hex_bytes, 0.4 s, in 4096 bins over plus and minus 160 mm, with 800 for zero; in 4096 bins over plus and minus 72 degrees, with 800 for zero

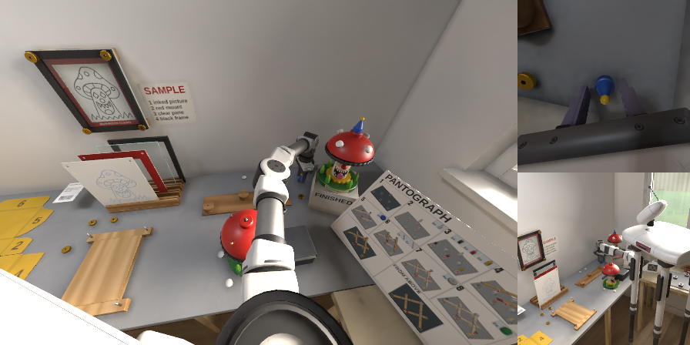R 220 630 646, -1 100 0, -16 0 99, 43. Base. Head 18 43. Camera 1416, 0 68 74, 100 0 0

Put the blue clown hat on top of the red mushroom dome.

7FC807862800800800F83800800800800800
